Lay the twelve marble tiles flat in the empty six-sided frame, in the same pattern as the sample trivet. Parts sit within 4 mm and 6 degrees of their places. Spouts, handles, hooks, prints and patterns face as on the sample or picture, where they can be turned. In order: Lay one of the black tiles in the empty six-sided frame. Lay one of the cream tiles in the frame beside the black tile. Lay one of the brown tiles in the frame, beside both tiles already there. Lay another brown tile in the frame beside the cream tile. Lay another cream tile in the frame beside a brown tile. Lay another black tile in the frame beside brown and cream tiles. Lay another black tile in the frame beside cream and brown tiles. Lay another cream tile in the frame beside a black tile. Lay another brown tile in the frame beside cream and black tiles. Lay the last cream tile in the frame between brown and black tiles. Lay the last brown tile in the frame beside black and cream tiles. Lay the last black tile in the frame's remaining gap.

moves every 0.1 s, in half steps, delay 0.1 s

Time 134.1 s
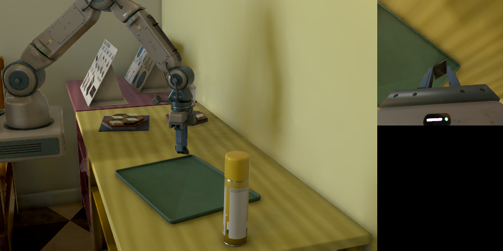C517 R493634623500600499530501595032e432513642

R493498609
R493500609
R493500609
R491500608e488502563
R490500610
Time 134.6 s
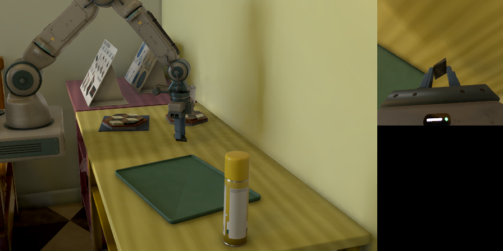C517 R491634654500600500529500596032e429512657

R490500610502498500500
R493498607
R493498607
R491500608
R490500610
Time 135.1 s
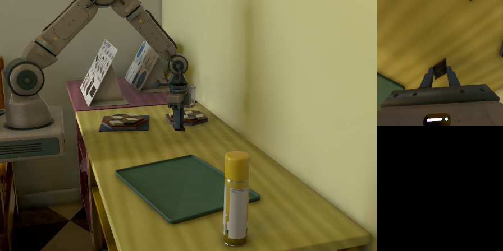C517 R489634682500600500528500596032e426514672

R493498609
R491500608500498500500
R491502608
R491502608
R491502606
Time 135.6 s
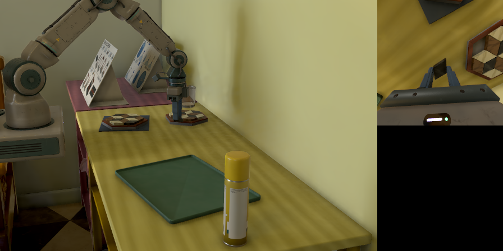C517 R487634711500600500528500596032e423520686

R493506597
R494508582502498500500
R495512564
R496514550
R498514530
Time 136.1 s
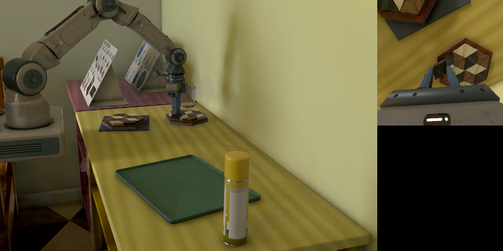C517 R486637731500600500527500596032e422528696

R499512516
hold
hold
hold
R500500498
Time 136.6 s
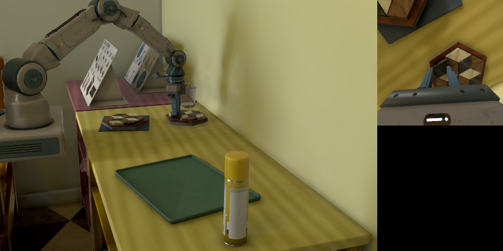C517 R485638733500600500527500596032e422530697

R498504498498502500500
R498508500
R500508500
R502508500
R502508500
R502508502
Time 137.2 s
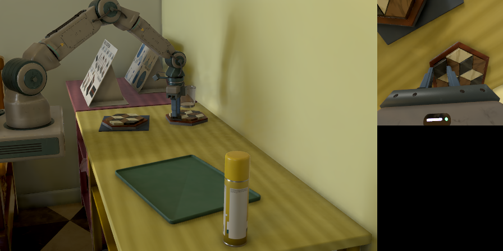C517 R485641733500600500528500596032e422531698

R502506502
R500504500500500500510
R498502500500500500506
hold
R500500500
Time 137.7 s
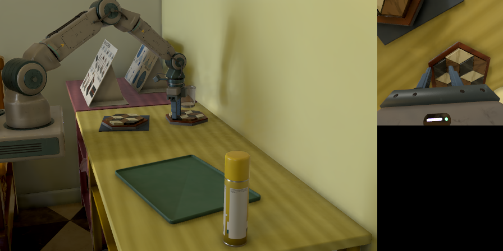C517 R485642734500600500528500596038e423532698

hold
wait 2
R500488498
R498476498500500500540
R495454495500500500540
R489438492500500500540
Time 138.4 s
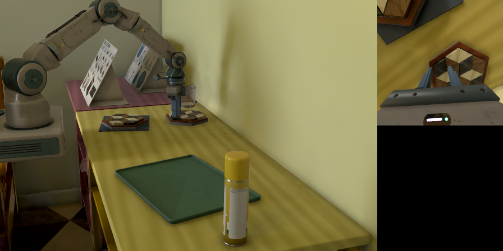C517 R485637733500600499527500596072e421529697

R479424484500500500538
R467420473
R452424464
R443436456
R444452454
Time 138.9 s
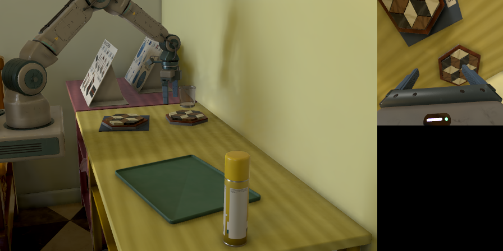C517 R477619727501600500527500596110e410512689

R447466457
R454478464
R463486472500500502500
R477492481
R488496489
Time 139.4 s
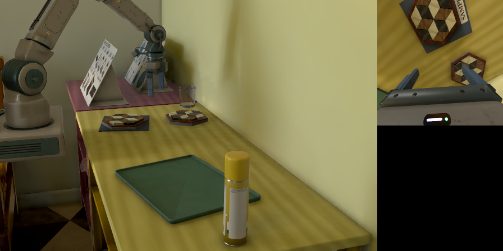C517 R465612717500600500527500596110e402502681

R493498495
hold
hold
hold
hold
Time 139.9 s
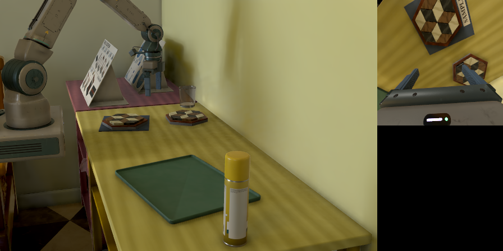C517 R464612717500600500527500596110e401502681

hold
hold
hold
hold
hold
